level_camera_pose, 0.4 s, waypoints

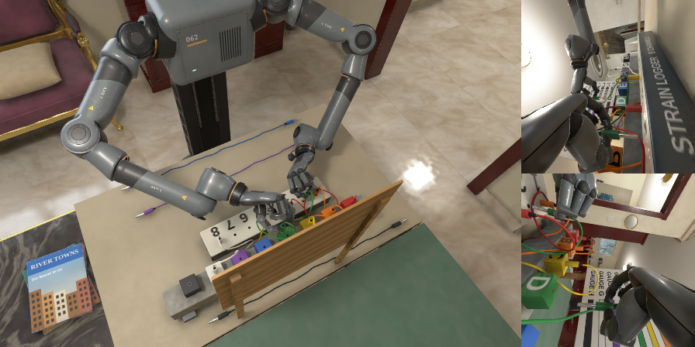R 88 831 335, 50 39 -77, 85 -39 35, 1, tips 16 33 108, 25 55 109, 6 45 63, -14 44 56. L 175 947 491, 39 35 -85, 67 53 52, 0, tips 13 -34 107, 25 -54 109, 6 -45 63, -14 -43 56. Base. Camera 1896, 3 86 52, 100 -3 0
R522708334550539423585461535001t500500500i500500500m500500500r500500500 L544737373539535415567553552000t500500500i500500500m500500500r500500500 B500500500

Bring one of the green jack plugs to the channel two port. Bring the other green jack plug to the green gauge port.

R522708334550539423585462535000t503512495i499489493m500500499 L542737373537535414568553550000t505488495i499511493
